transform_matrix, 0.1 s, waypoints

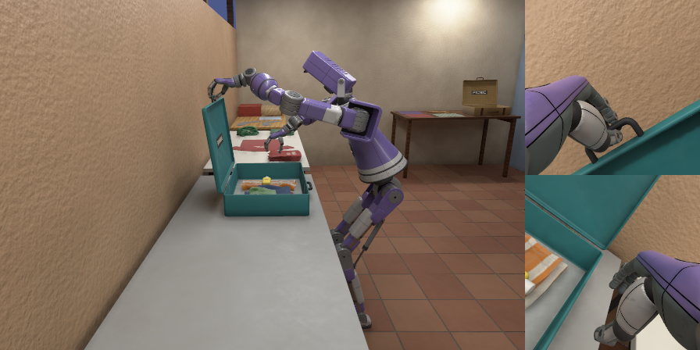R 450 -326 178, 17 0 -98, 98 0 17, 62, tips 15 8 124, 21 85 125, 4 86 125, -13 87 121. L 756 -1 532, 60 0 -80, -80 0 -60, 0, tips 16 -39 123, 21 -52 124, 4 -53 124, -13 -54 122. Base. Camera 454 1949 683, 3 -96 -28, -100 -2 -2
right matrix: -0.002 0.985 0.173 0.450 1.000 0.002 0.000 -0.326 0.000 0.173 -0.985 0.178; gripper: 0.062; thumb: 0.015 0.008 0.124; index: 0.021 0.085 0.125; middle: 0.004 0.086 0.125; ring: -0.013 0.087 0.121
left matrix: -0.003 -0.803 0.596 0.756 -1.000 0.001 -0.004 -0.001 0.002 -0.596 -0.803 0.532; gripper: 0.000; thumb: 0.016 -0.039 0.123; index: 0.021 -0.052 0.124; middle: 0.004 -0.053 0.124; ring: -0.013 -0.054 0.122
base: 0.000 0.000 0.000

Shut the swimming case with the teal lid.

right matrix: 0.001 0.985 0.175 0.449 1.000 -0.001 -0.002 -0.327 -0.002 0.175 -0.985 0.178; gripper: 0.063; thumb: 0.015 0.009 0.124
left matrix: 0.000 -0.819 0.573 0.751 -1.000 0.002 0.003 -0.002 -0.003 -0.573 -0.819 0.537; thumb: 0.017 -0.052 0.118; index: 0.020 -0.047 0.122; middle: 0.004 -0.053 0.123; ring: -0.012 -0.051 0.121
